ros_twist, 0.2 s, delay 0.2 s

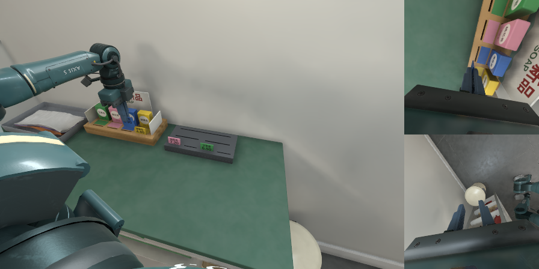R 445 -263 184, 20 -8 -98, -98 3 -20, 32. L 376 586 112, 0 0 -100, 93 36 0, 2. Base. Head 36 40. Camera 98 50 486, 62 45 -64, 59 -81 0

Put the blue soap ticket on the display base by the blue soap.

right_twist: {linear: {x: 0.000, y: 0.000, z: 0.000}, angular: {x: 0.00, y: 0.00, z: 0.00}}
right_gripper: {position: 0.032}
left_twist: {linear: {x: 0.006, y: 0.049, z: -0.033}, angular: {x: 0.00, y: 0.00, z: 0.00}}
left_gripper: {position: 0.004}
cmd_vel: {linear: {x: 0.000, y: 0.000}, angular: {z: 0.00}}
head: {pan: 0.00, tilt: 0.00}
